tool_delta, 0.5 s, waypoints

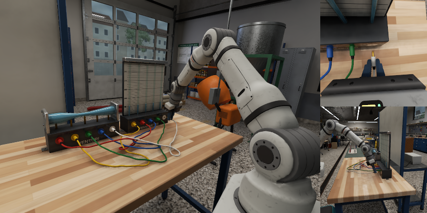R 84 325 999, -12 93 34, 74 -14 66, 12. Camera 1237, 1 25 97, 100 -6 0

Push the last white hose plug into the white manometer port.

R521499513500500500488
